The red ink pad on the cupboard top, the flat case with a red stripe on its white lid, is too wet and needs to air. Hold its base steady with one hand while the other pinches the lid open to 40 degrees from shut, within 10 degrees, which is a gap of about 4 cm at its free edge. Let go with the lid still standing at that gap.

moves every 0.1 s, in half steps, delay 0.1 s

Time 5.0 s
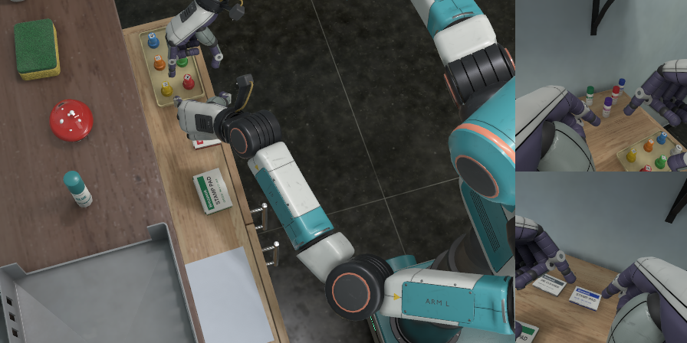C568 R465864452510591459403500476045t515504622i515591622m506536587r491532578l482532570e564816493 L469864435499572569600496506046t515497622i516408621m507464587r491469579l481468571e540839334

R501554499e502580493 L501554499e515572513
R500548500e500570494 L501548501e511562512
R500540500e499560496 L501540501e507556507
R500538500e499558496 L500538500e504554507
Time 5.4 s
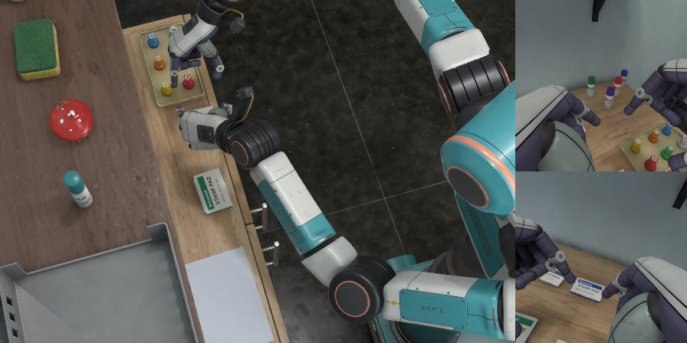C568 R465875452510591459403500476045t515504622i515591622m506536587r491532578l482532570e564833492 L469875435499572569600496506046t515497622i516408621m507464587r491469579l481468571e542854337

R501542499e500562494 L500542500e506556506
R501542499e500560494 L500542500e506556506
R501540499e497560494 L501542499e507556507
R500538500e497556494 L501538499e504552504
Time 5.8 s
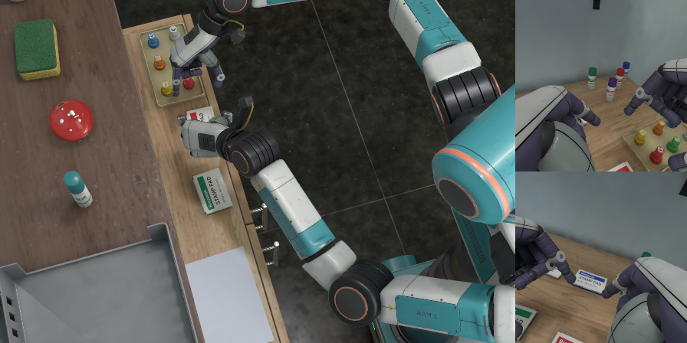C568 R465884452510591459403500476045t515504622i515591622m506536587r491532578l482532570e564846491 L469885435498572569600496506046t515497622i516408621m507464587r491469579l481468571e543866338

R500540500e497554494 L501540501e500548503
R500540500e497556494 L501540501501500499500e499548501
R500540500e497556494 L500540500e497548500
R501540499e499556496 L500540500e496548499
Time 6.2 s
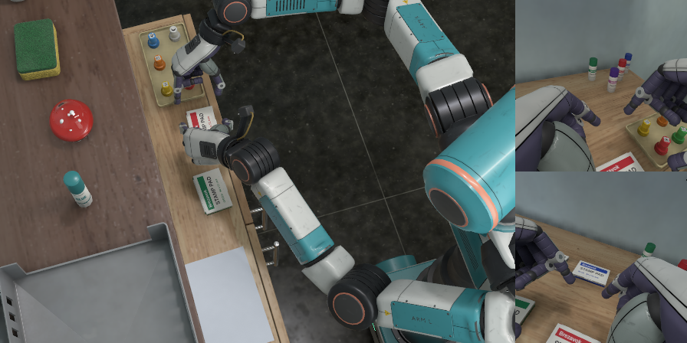C568 R465894452510591459403500476045t515504622i515591622m506536587r491532578l482532570e563859490 L469894435499572570600496506046t515497622i516408621m507464587r491469579l481468571e544878339

R503540500e499558493 L501540499e496548499
R503540500e497556494 L503538500e496546499
R500536500e497554494 L500538500e496546499
R503540500e499558493 L501540501e496548499
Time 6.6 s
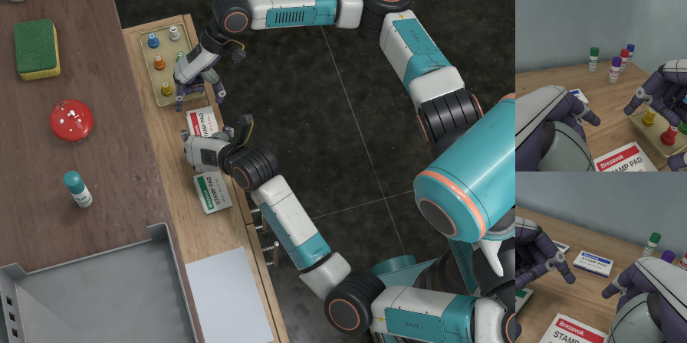C568 R465903452510591459403500476045t515504622i515591622m506536587r491532578l482532570e563871488 L468903435499572570600496506046t515497622i516408621m507464587r491469579l481468571e543888339

R503540500e497560491 L504538501e496548499
R500536497e495556491 L501536499e494546497
R499528499e493552493 L499530496e492544497
R501518499e494544494 L500518497e493534498
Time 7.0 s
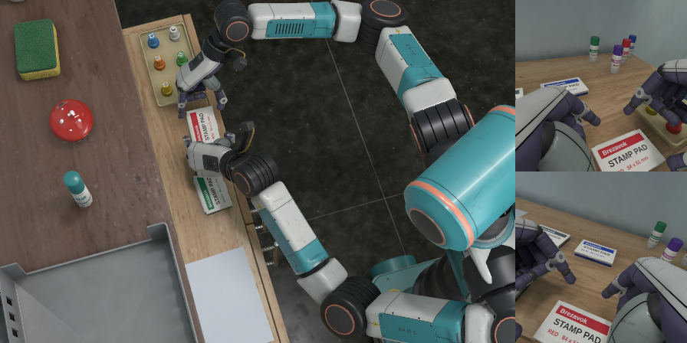C568 R465911452510591459403500476045t515504622i515591622m506536587r491532578l482532570e563884487 L469912435499572570600496506046t515497622i516408621m507464587r491469579l481468571e542899339

R501508499e497528494 L500506500500500503500e496516499
Re499510496
L503500500500500500500
hold
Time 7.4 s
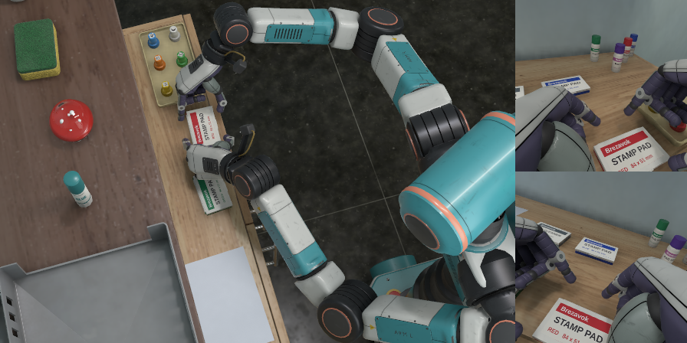C568 R465912452510591459403500476045t515504622i515591622m506536587r491532578l482532570e562891485 L469913434498572570600497506046t515497622i516408621m507464587r491469579l481468571e541903338

R499502501
L500502500
R500514497 L500510506e497496500
R502536487500502500500 L497528514e492488500
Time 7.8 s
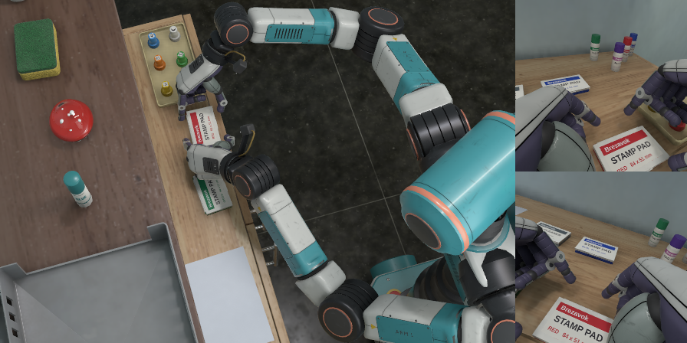C568 R465913452510591459403500476045t515504622i515591622m506536587r491532578l482532570e562891485 L469914435498572570600497506046t515497622i516408621m507464587r491469579l481468571e541903338

R502544487 L495534515e492488500
R502536490 L497528508e494494500
R501522496 L499520504e496496499
R501514499 L501518501e496498496
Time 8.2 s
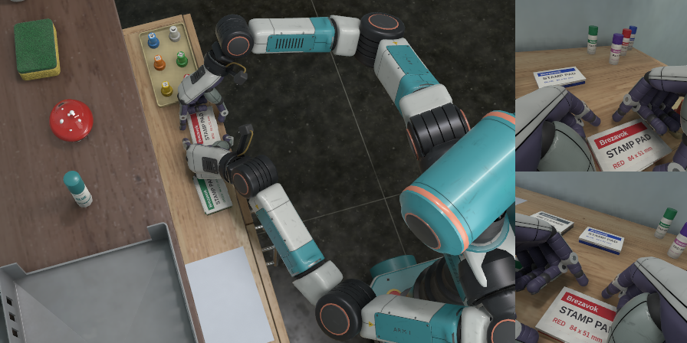C568 R465921449510591459403500477045t515504622i515591622m506536587r491532578l482532570e563894484 L468920437498572570600497506046t515497622i516408621m507464587r491469579l481468571e539901338

R500508500 L501516499e496496493
L500512500e494494494
L499508499
Rt499500500 Li499500500
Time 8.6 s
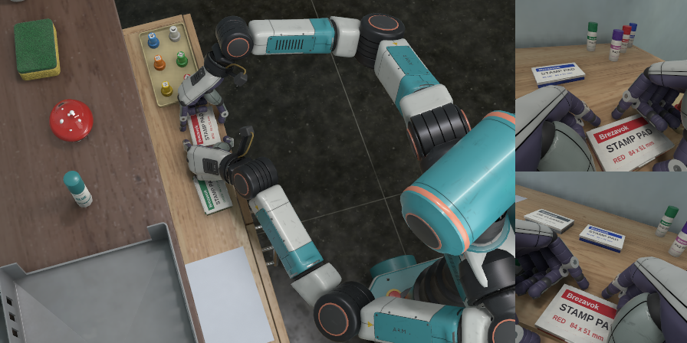C568 R465922450510591459403500477045t516504622i515591622m506536587r491532578l482532570e563894484 L468922438498572569600497506046t515497622i516408622m507464587r491469579l482468571e538900337

Ll501499500
Rt498501500
Rt498500500i500502499
R501502499t499503500i500499500 Li498500500
R503500497t499507500i500495501 Ll500500501
R501498499t499510500i500491501
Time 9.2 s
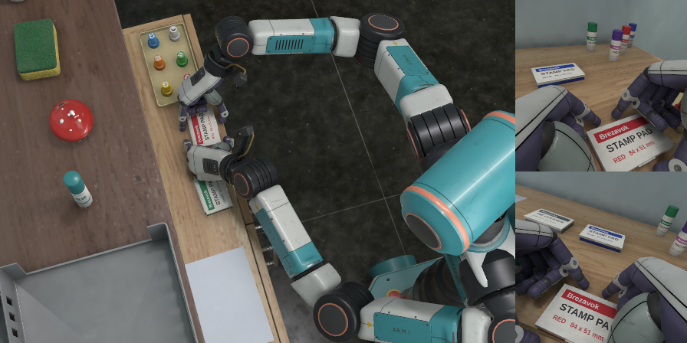C568 R465922449510591459403501477045t516504622i515592621m506536587r491532578l482532570e563894484 L468923438498572569600497506046t515497622i516408622m507464587r491469579l482467570e538900337

Rt500510500i500489501
Rt500500501i500489501m500500499 Ll500500501
Rt500506500i501484500m500499497r500499497l501499498 Li498500499
Rt501515499i502477499m500498496r500499496l501499496
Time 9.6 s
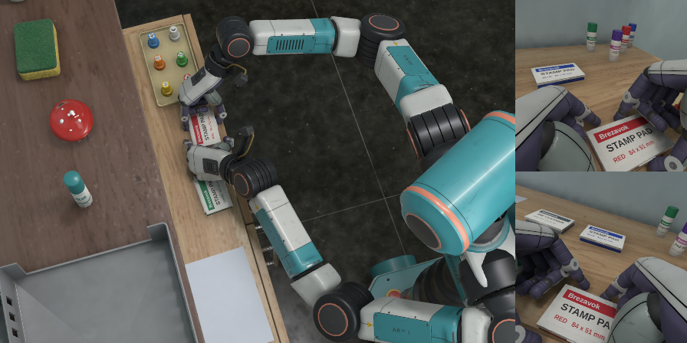C568 R465922449510591459403500477035t515510622i515584623m506536587r491532578l482532570e563894484 L468923438498572569600498506046t515497622i516408622m507464587r491469579l482468570e538900337

Rt501521497i502478498m500498496r500499496l502499496
Rt501523496i502479497m500498496r500499496l502500496
Rm500498496r500499496l502500496 Li497501500
Rm500499496r500499496l501499496 Li498507501
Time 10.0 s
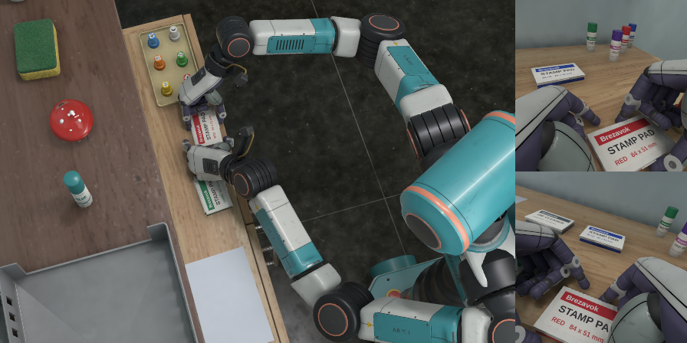C568 R465922449510591459403500477032t515510622i515579623m507534582r492530574l483531566e564894484 L468923438498572570600498506047t515497622i516407621m507464587r491469579l482468571e538900337

Rt501519497i502478497m500499496r500499496l501499496 L501504499t500496500i499518502
Rt501516498i502480498m500499496r500499496l501499496 L500502500t500495500i499516502e493492498
Rt500514498i501482498m500499496r500499496 L501502501e492488497
Rt500512498i501484499m500499496r500499496l500500498 Lt500497500e497494500
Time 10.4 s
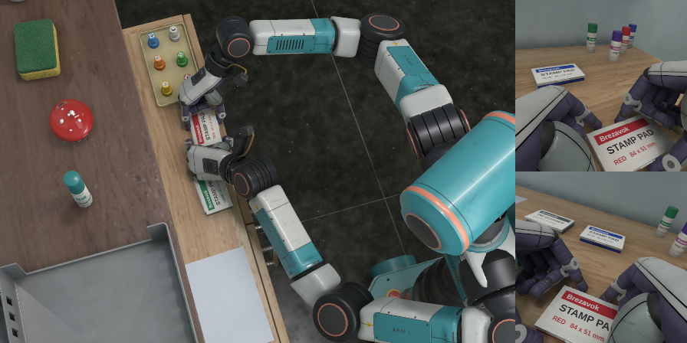C568 R465922449510591459403500477030t515511622i515580623m507532577r492529570l484530561e564895484 L468922438498572570600498506039t515495622i515417623m507464587r491469579l482468571e537899337

Rt500510498i501486499m500500496r500500496l500501498 Lt500502500i500501500
Rt500509499i501487500r500500496 Lt501487499i501515499m500500498r500501497l501500498
Rt500508499i501488500m500500497l500501499 Lt502471496i503531496m500502496r500501496l501501496
Rt500507499m500501498r500500497 Lt503460491i504542490m500502496l502501496
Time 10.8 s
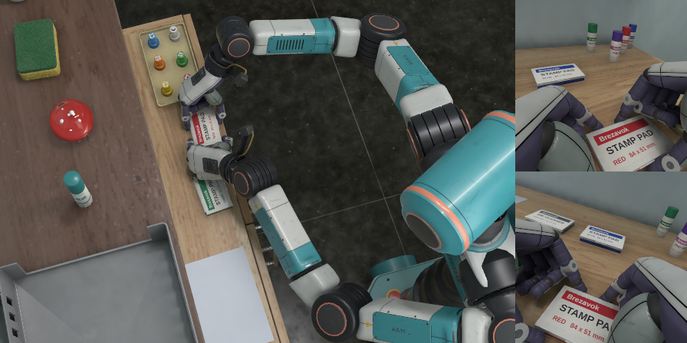C568 R465922449510591459403500477031t515511622i515581623m507532572r492529566l483531557e564894484 L468922438498572570600497506037t515493622i516419623m507464587r491469578l482468570e537898336

Rt500515498i501482499 Li504541490m500502496r500501496l502501496
Rt500520496i502477497 Lt503461489i505543487m500502496r500501496l502500496
Ri502476497 L501506499i507543488m500502496r500501496l501501496
Rt500521496 Lm500501496r500501496l501501496
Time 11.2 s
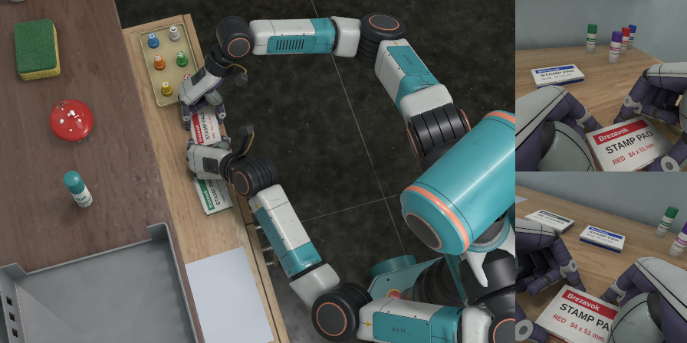C568 R465922449510591459403500477031t516511622i515580623m507533570r492529565l483531557e563894484 L468922438497572570600498506031t515490622i515421623m507466582r492470574l484469565e537898336

Rt500520497m500500499 Lm500501496r500501496l500501496
Rt500519497i503478497 Lm500501496r500501496
Rt500518497i503479498r500500498 Lm500501496r500501496l500500498
R499500499501500496500t499517497 Lm500501496r500501496l500499498
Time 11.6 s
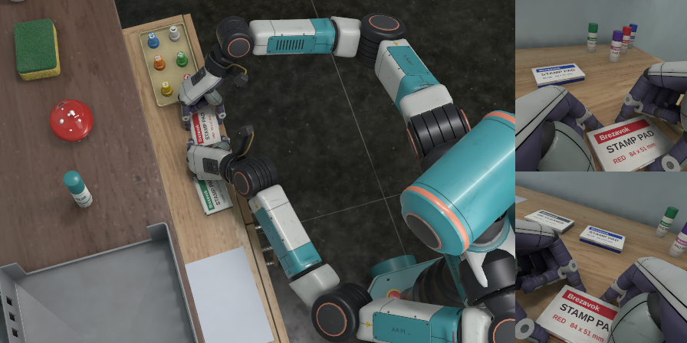C568 R465922449510591459403500477031t516510623i515579623m507533570r492529564l483531557e564894484 L468922438498572570600497506030t515489623i516420623m507468576r492471569l483470559e537898336

R497498497503500492500t499515498i502482499 Le494494497
R497498497503500489500t499513498i501484499 L500506500m500500497r500500496l500499499
R497498497503500486500t500514498i501483499 L501508501499502501500e492492494
R496498499503498486500t501521496i502478497 Le492490494
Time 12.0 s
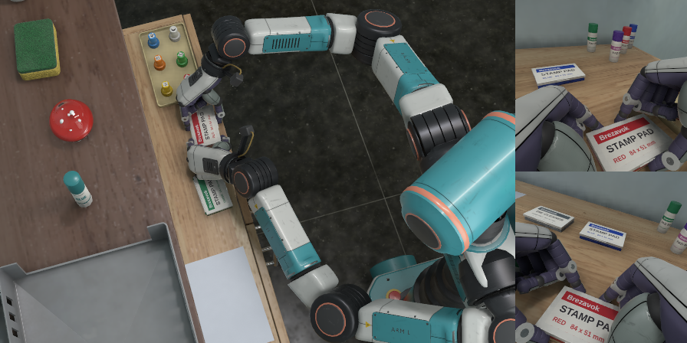C568 R465921449515591460403507478031t514510623i515580623m507533570r492529564l483531556e561892485 L468922438497572570600498506029t517489623i516420623m507469572r492472566l483469557e536897336

R496498499503500486500t503522496i503477497 L501508501499500501500t500462488m500499498r500499498e493490496
R497498500502500487500t504520496 L501508501497500503500e494492494
R499500499503500489500i502477497 L503510500e496492496
R499500499503500492500t504518497i501479498 L501510501499500501500e497494497
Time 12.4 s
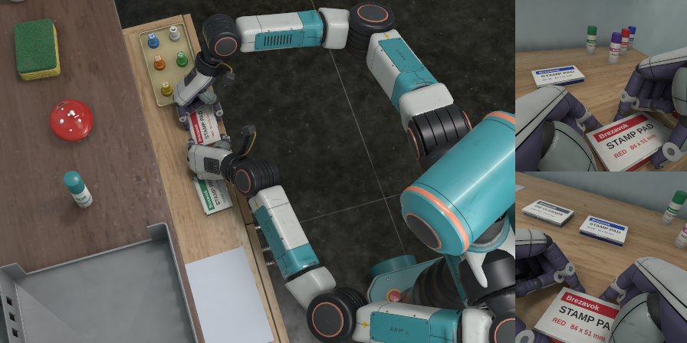C568 R465921449523590462404515478031t513510622i516579623m507533570r492529564l483531556e557887486 L468922438496572569600500506030t519489623i515420623m507468570r492471565l483469557e534895334

R499500499t502516497i501480497 L501508501
Rt502510499i501486499 L500508500
Rt501507499i500490499
Rt501504499i500493499m500500501
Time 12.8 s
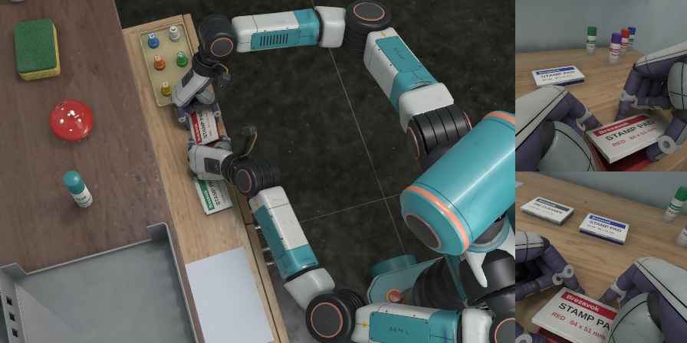C568 R464920449525589463404518478026t515513622i515576623m507533570r492529564l483531556e555885486 L468922438495572569600501506030t516489623i516420623m507468570r492471565l483469557e534894333

R501500499500500497500t500502500i500497500r500500499 Lt498471493i503534493m500500499r500500498l501500500
R499500499502500490500t500499500i501500500m500500499r500500501l500500501 L500506500500500497500t497479495i502526496e496492499
R497500500502500487500i501500500m500500499r499500500l500500499 L500506500499500496500t497485497i502520498e493486498
R499500501502500487500t500499500r500500499l501500500 L499506501499500496500t497489498i502517499e494486500
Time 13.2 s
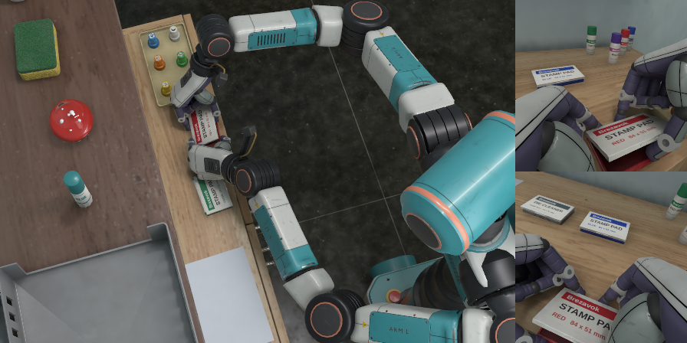C568 R464920449529588464405522478027t515513622i515577623m507533570r492529564l483531557e553884486 L468922438496572569600500506030t515489623i515420623m507468569r492471564l483469556e533893333

R500500500503500486500t500499500i500501500r500500499l501500500 L500506500500500494500t497491498i501514499e493488498
R499500499503500486500t500498500i500502500 Lt497493499i500511500e493486498
R499500499504500487500t500497500i500503500 L500504500t500496500i500505500r500500499
R497500500504500487500t500497500 L500502500t501500500i500501500r500500501e493486498
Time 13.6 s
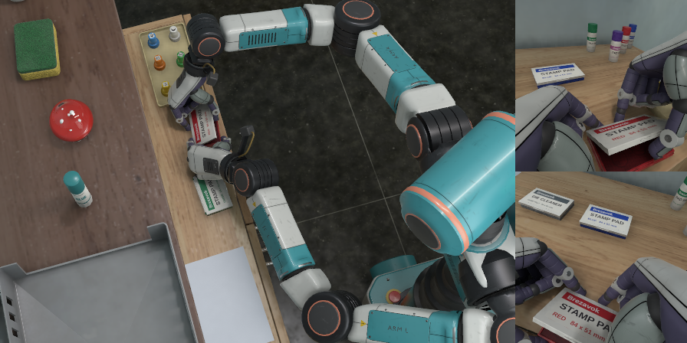C568 R464919449537586465407531479029t515511622i515578623m507532570r492528564l483531556e549881485 L468922438498572570600498506032t514491623i516420623m507468569r492471564l483469556e532890333

R497500500502500490500 L500502500500500497500i500499500r499500500e493486498
Ri499503500 Lt501499500i500499500r500500499e497494500
Rt500501500 Lt501500500i500499500r500500499
Ri499504500 Lt501501500i500498500
